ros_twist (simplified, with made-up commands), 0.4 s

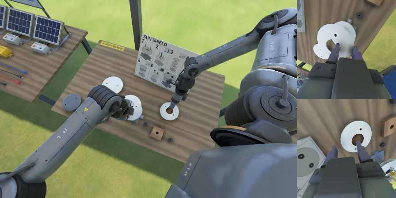R 225 -381 79, -1 21 -98, -3 98 21, 62. L 395 -144 191, 8 -19 -98, -37 90 -21, 43. Camera 193 -47 829, 22 -32 -92, -82 -58 0

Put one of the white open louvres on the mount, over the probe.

right_twist: {linear: {x: 0.000, y: 0.000, z: 0.000}, angular: {x: 0.00, y: 0.00, z: 0.00}}
right_gripper: {position: 0.062}
left_twist: {linear: {x: -0.001, y: -0.002, z: -0.008}, angular: {x: 0.00, y: 0.00, z: 0.00}}
left_gripper: {position: 0.038}
